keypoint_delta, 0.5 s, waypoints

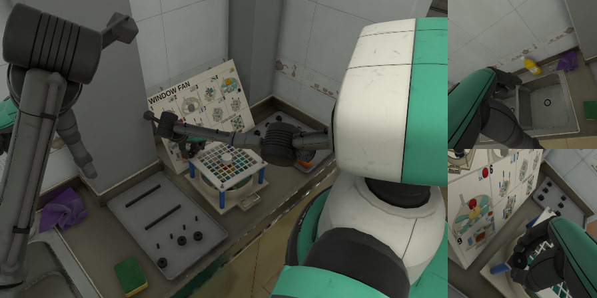R -111 810 843, -2 100 0, 61 1 79, 20, tips 13 28 125, 23 62 125, 6 63 125, -10 42 56, -22 42 51. L -228 332 339, 0 100 0, 87 0 -49, 96, tips 15 12 123, 21 -106 124, 4 -106 125, -13 -107 122, -28 -104 102. Base. Camera 1719, 0 69 73, 100 -1 0

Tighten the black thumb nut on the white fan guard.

R499500501503500493501500505t500499500i500501500m500501500r500499500l501500500 L500500500 B500500500
